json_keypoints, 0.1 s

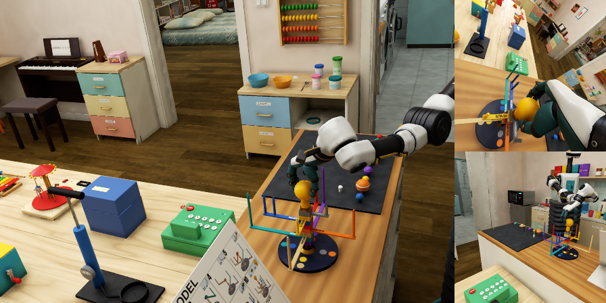R 646 -203 230, 1 0 -100, 20 -98 0, 48, tips 15 16 124, 24 79 125, 6 79 125, -10 42 58, -22 41 52. Base. Camera 1170 646 894, -31 -83 -46, -90 41 -13
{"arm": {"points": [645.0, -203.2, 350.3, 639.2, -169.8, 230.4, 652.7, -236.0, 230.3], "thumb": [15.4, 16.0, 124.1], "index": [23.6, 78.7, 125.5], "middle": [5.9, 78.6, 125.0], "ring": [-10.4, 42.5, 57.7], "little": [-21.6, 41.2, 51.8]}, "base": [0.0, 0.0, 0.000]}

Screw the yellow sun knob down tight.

{"arm": {"points": [645.3, -202.1, 350.2, 641.2, -176.1, 230.2, 648.4, -228.3, 230.2], "thumb": [16.4, 25.0, 123.1], "index": [22.7, 73.0, 124.6], "middle": [5.6, 72.9, 124.1], "ring": [-10.3, 42.4, 56.7], "little": [-21.1, 41.0, 52.4]}, "base": [0.1, 0.0, 0.000]}
